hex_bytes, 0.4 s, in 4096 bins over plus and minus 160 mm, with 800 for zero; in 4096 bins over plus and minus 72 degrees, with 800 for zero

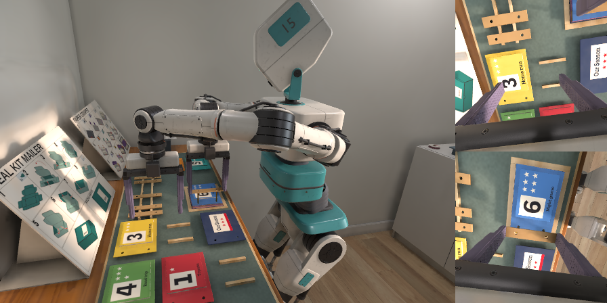R -54 427 795, 0 100 0, 97 0 24, 105. L -184 414 633, 0 100 0, 97 0 24, 117. Base. Camera 505, 1 35 94, 100 -3 0

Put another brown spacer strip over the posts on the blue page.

7EC7FD8438008008003AD80080080080080080015D800800800
